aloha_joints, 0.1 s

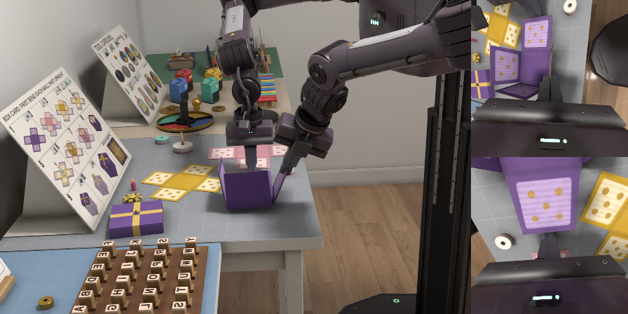R joints 79 46 -104 110 -73 -15 89, 392 -181 17, -1 -2 -100, 90 -44 -1, 0. L joints 87 42 -109 122 -42 -16 40, 394 7 90, 17 -47 -87, -82 41 -39, 0. Torso joints 741. Base. Camera 916 1004 568, -35 -86 -37, -91 40 -6
[1.515, 0.735, -1.910, 2.130, -0.727, -0.280, 0.692, 0.00, 1.370, 0.797, -1.818, 1.917, -1.267, -0.261, 1.559, 0.00, 0.741, 0.000, 0.000, 0.000]

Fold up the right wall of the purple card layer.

[1.521, 0.737, -1.905, 2.134, -0.736, -0.273, 0.700, 0.00, 1.364, 0.773, -1.815, 1.898, -1.266, -0.262, 1.565, 0.00, 0.741, 0.000, 0.000, 0.000]
